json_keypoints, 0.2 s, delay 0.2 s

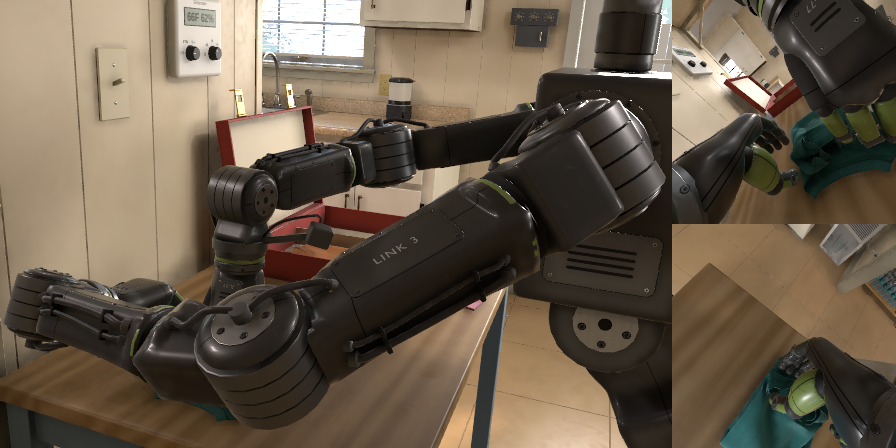R 394 165 64, -1 -53 -85, 0 85 -53, 40, tips 15 20 124, 21 74 125, 4 74 125, -13 75 122, -27 76 109. L 530 171 62, 0 -46 -89, 0 89 -46, 39, tips 15 -20 124, 21 -74 125, 4 -74 125, -12 -75 121, -28 -77 109. Base. Camera 41 814 461, 35 -89 -27, -92 -38 4
{"right": {"points": [395.3, 229.2, 165.4, 394.4, 140.0, 79.7, 394.5, 190.4, 48.0], "thumb": [14.7, 19.8, 124.3], "index": [20.9, 74.4, 125.5], "middle": [4.2, 74.3, 125.2], "ring": [-12.6, 74.8, 121.6], "little": [-27.4, 76.5, 109.1]}, "left": {"points": [530.2, 226.4, 168.4, 529.8, 196.9, 48.3, 530.1, 144.4, 75.9], "thumb": [14.7, -19.7, 124.1], "index": [21.1, -73.9, 125.2], "middle": [3.9, -74.1, 125.1], "ring": [-12.5, -74.5, 121.4], "little": [-27.5, -76.7, 109.2]}, "base": [0.0, 0.0, 0.000]}

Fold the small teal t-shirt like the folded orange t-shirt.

{"right": {"points": [394.8, 228.3, 177.1, 394.2, 140.8, 89.6, 394.5, 192.0, 58.9], "thumb": [14.8, 20.2, 124.3], "index": [20.8, 73.7, 125.4], "middle": [4.2, 73.7, 125.2], "ring": [-12.5, 74.3, 121.5], "little": [-27.4, 76.3, 109.0]}, "left": {"points": [530.3, 226.3, 179.1, 530.2, 198.8, 58.5, 530.4, 145.6, 85.4], "thumb": [14.9, -19.4, 124.1], "index": [21.0, -73.7, 125.1], "middle": [3.9, -73.9, 125.0], "ring": [-12.4, -74.2, 121.3], "little": [-27.5, -76.8, 109.2]}}
